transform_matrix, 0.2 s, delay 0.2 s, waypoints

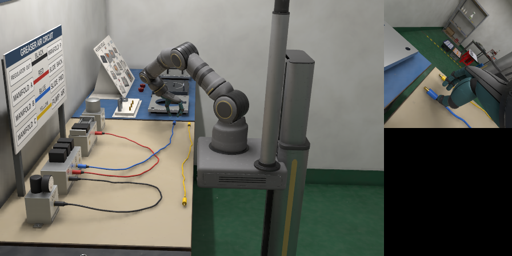R 282 -379 873, -3 -7 -100, -100 5 3, 21, tips 13 23 104, 20 56 105, 5 56 105. Base. Camera 195 1597 1558, 0 -94 -35, -100 -1 3
matrix: -0.046 -0.998 -0.030 0.282 -0.997 0.048 -0.067 -0.379 0.069 0.026 -0.997 0.873; gripper: 0.021; thumb: 0.013 0.023 0.104; index: 0.020 0.056 0.105; middle: 0.005 0.056 0.105
base: 0.000 0.000 0.000

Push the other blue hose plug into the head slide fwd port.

matrix: -0.047 -0.999 -0.028 0.282 -0.996 0.048 -0.068 -0.378 0.070 0.024 -0.997 0.842; gripper: 0.013; thumb: 0.013 0.024 0.104; index: 0.019 0.056 0.104; middle: 0.005 0.055 0.104
